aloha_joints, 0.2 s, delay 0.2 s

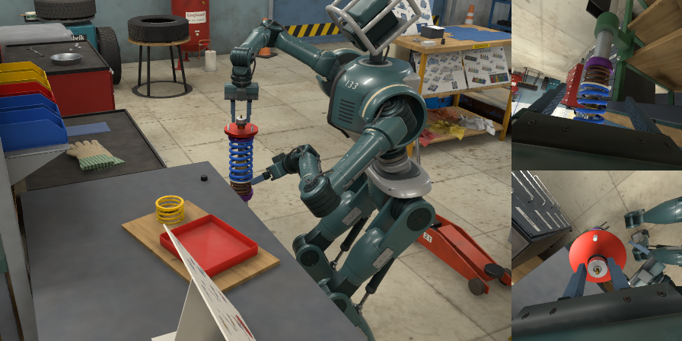R joints 116 42 -106 110 -72 85 163, 417 -161 983, 1 -1 -100, -99 13 -1, 39. L joints 57 26 -99 125 4 -58 66, 345 -78 804, 51 -63 -59, 78 63 0, 105. Torso joints 332. Base. Camera 680 1502 1602, -17 -88 -43, -98 18 2
[0.988, 0.461, -1.736, 2.188, 0.077, -1.020, 1.145, 0.95, 2.033, 0.733, -1.858, 1.928, -1.254, 1.488, 2.839, 0.35, 0.332, 0.000, 0.000, 0.000]

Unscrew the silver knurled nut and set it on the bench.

[0.988, 0.461, -1.736, 2.187, 0.078, -1.020, 1.145, 0.95, 2.032, 0.733, -1.858, 1.928, -1.254, 1.488, 2.839, 0.18, 0.332, 0.000, 0.000, 0.000]
